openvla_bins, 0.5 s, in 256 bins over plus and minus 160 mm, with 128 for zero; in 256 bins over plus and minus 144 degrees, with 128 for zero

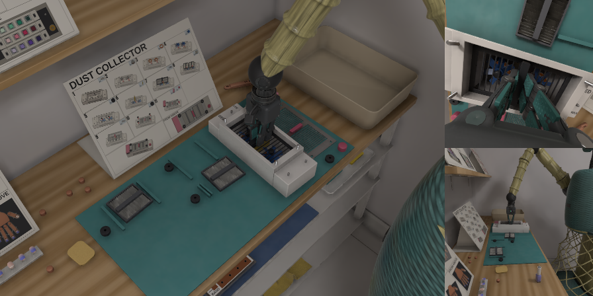R 108 -36 1405, 1 65 76, -66 -57 50, 14. Base. Camera 1124, 0 -65 -76

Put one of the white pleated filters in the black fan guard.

128 118 116 128 128 128 67 128 128 128
